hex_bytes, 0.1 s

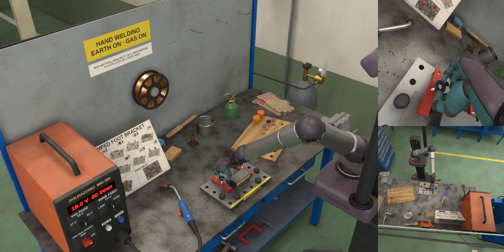R 100 1254 1371, 0 100 0, -67 0 74, 12, tips 17 28 107, 18 64 108, 6 45 62, -10 43 56, -22 42 51. Base. Camera 1332, -3 57 82, 100 5 0

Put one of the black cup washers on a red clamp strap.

800800800800800800FFF800800800800800800800800800800800800800800800800800800
